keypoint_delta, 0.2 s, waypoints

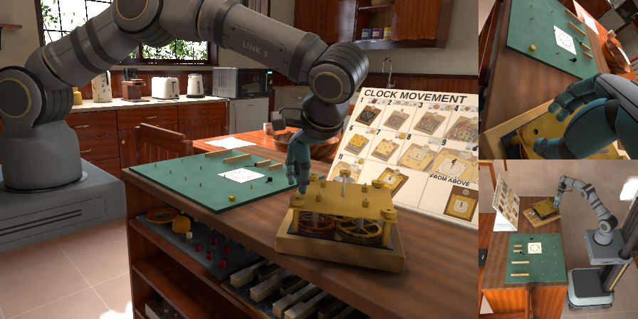R 107 197 582, 0 100 0, -11 0 99, 32, tips 13 17 104, 20 62 105, 5 62 105. Base. Camera 323, 0 26 97, 100 -1 0

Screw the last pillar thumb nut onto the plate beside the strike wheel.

R500515500500501495499501504t500500500i500500500m500500500 B500500500
